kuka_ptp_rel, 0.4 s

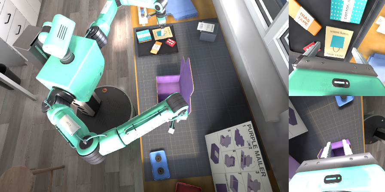R joints 114 22 -102 71 113 -96 -58, 677 -116 221, -1 0 -100, -96 -28 1, 38. L joints 114 100 -104 111 90 -101 43, 390 592 70, 0 0 -100, -52 86 1, 109. Torso joints 477. Base. Camera 700 -398 1101, -21 37 -90, 94 33 -8

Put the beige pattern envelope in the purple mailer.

R: PTP_REL {A1 0.06, A2 0.09, A3 0.02, A4 0.18, A5 0.01, A6 -0.03, A7 0.09}
L: PTP_REL {A1 -1.23, A2 1.05, A3 -0.84, A4 0.93, A5 -0.82, A6 1.90, A7 -0.11}
